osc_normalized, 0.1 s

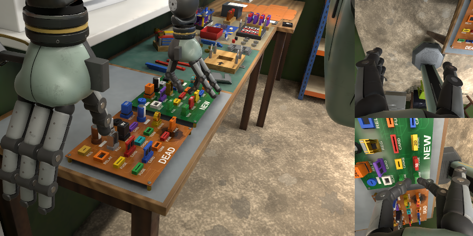R 432 -280 69, -12 2 -99, -99 2 12, 11, tips 0 -14 144, 23 90 139, 0 15 146, -23 90 139. L 399 269 216, 0 0 -100, 0 -100 0, 126, tips 0 76 145, 23 -74 147, 0 -74 147, -23 -74 147. Base. Camera 179 535 471, 27 -82 -51, -93 -36 8

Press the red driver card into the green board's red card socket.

[0.023, 0.145, 0.001, -0.004, -0.007, 0.000, 0.78, 0.000, 0.000, 0.000, 0.000, 0.000, 0.000, 0.000, 0.000, 0.000, 0.000, 0.020, -0.015, 0.000, 0.000, 0.000, 0.000, 0.000, 0.000, -1.00, 0.000, 0.000, 0.000, 0.000, 0.000, 0.000, 0.000, 0.000, 0.000, 0.000, 0.000, 0.000, 0.000, 0.000, 0.000]
